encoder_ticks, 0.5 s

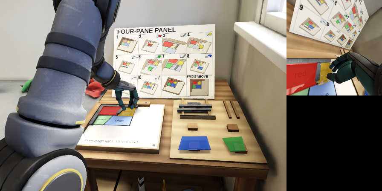R joints 27 33 43 107 105 -55 -71, 525 -6 907, 0 0 -100, 64 -77 -1, 13, tips 13 27 105, 20 52 105, 5 52 105. Torso joints 539. Base. Camera -120 -180 1269, 88 16 -44, 14 -99 -7
2350,2420,2538,3268,3248,1427,1245,13,13,27,105,20,52,105,5,52,105,539,0,0,2048

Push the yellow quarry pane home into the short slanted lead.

2374,2394,2541,3299,3252,1447,1240,24,13,19,105,20,59,105,5,59,105,539,0,0,2048
